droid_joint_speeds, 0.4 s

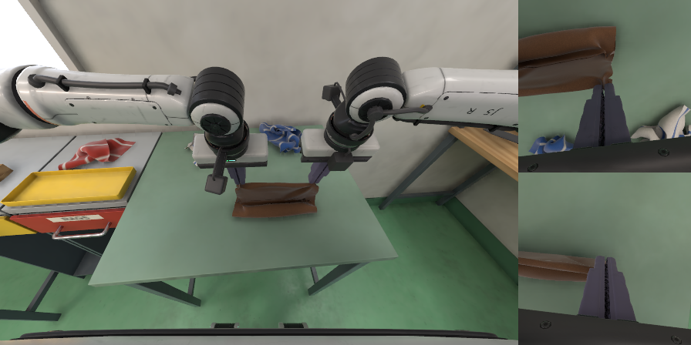R joints 104 42 -97 120 -94 84 77, 441 -145 970, 26 1 -97, 1 -100 0, 2. L joints 100 24 -92 115 80 -88 -87, 437 50 970, 32 0 -95, -3 100 -1, 2. Torso joints 349. Base. Head 0 48. Camera 148 0 1316, 67 0 -74, 0 -100 0

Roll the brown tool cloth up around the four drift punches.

[-0.07, 0.13, -0.10, 0.67, -0.38, -0.02, 0.58, 1.00, 0.00, -0.11, -0.19, 0.58, -0.32, -0.06, 0.71, 1.00, -0.001, 0.000, 0.000, 0.000, 0.00, 0.00]
